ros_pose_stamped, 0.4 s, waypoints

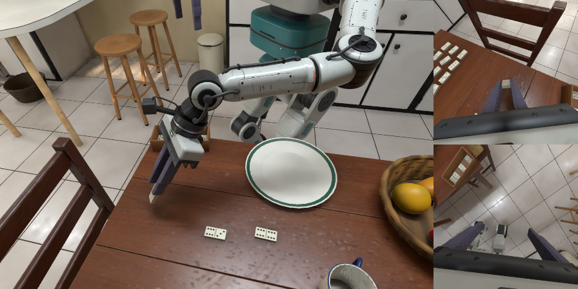R 375 -148 267, 0 0 -100, 0 -100 0, 128. L 718 300 96, 53 -9 -84, -16 -99 0, 25. Camera 760 665 567, -35 -60 -72, -84 54 -4
right_pose: {position: {x: 0.3746, y: -0.1479, z: 0.2669}, orientation: {x: -1.000, y: 0.000, z: -0.001, w: 0.000}}
right_gripper: {position: 0.1280}
left_pose: {position: {x: 0.7177, y: 0.3004, z: 0.0964}, orientation: {x: 0.957, y: -0.078, z: 0.280, w: 0.023}}
left_gripper: {position: 0.0246}

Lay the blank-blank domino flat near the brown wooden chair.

right_pose: {position: {x: 0.3749, y: -0.1479, z: 0.2668}, orientation: {x: -1.000, y: 0.001, z: 0.000, w: 0.000}}
left_pose: {position: {x: 0.7301, y: 0.3298, z: 0.0558}, orientation: {x: 0.956, y: -0.074, z: 0.284, w: 0.023}}
left_gripper: {position: 0.0217}
